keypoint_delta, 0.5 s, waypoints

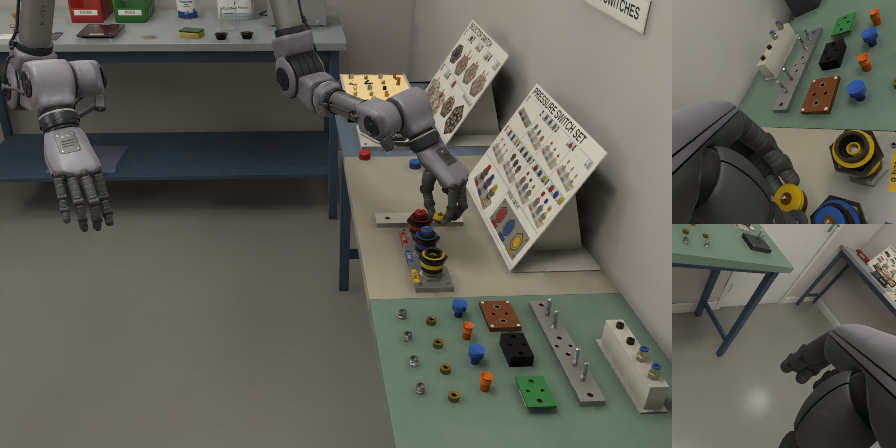R -414 568 1070, 0 100 0, 55 0 -84, 96, tips 15 -12 123, 26 105 124, 5 106 125, -16 106 122, -40 102 103. L 219 669 1245, 0 100 0, -75 0 66, 19, tips 14 -28 124, 22 -61 126, 5 -62 125, -12 -43 56, -28 -40 51. Base. Camera 781, 1 49 87, 100 -1 0

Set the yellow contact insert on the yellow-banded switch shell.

R500500500500500500500500500t500500500i500500500m500500500r500500500l500500500 L481522428514499492486499507t503482495i499511497m500506498r500500500l500501500 B500500500
